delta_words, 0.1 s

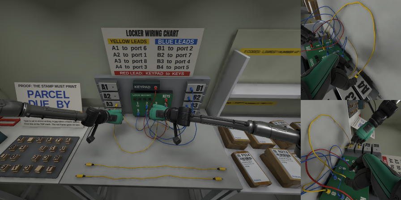R 34 470 453, 6 66 75, -100 -1 8, 12, tips 15 28 124, 15 66 126, 7 43 74, -10 40 66, -22 39 60. L -207 518 478, -29 58 76, -93 -36 -8, 12, tips 15 -28 124, 15 -66 126, 7 -43 74, -10 -40 66, -21 -39 60. Base. Head 0 36. Camera 610, 0 63 78, 100 0 0

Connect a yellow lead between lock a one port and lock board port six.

R right 14 up 4 near 38 cw 10 close 1t500500500i500500500m500500499r500500500l500500500 L left 2 up 14 near 29 tipaway 2 ccw 9 tipright 2t500500500i499500500m500500500r500500500l500500500 B500500500 E501500
